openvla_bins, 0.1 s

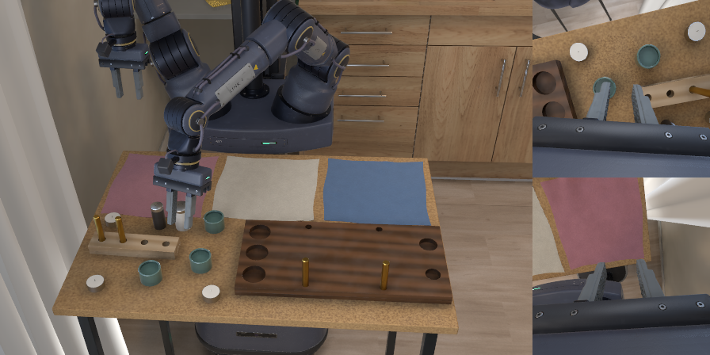R -332 -205 1575, 2 84 54, -98 -9 17, 40. L -180 89 1355, -10 94 33, -92 -21 33, 28. Base. Camera 1026, -3 -79 -61

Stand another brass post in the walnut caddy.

128 128 128 128 128 128 92 112 125 134 128 133 131 66 128 128 128
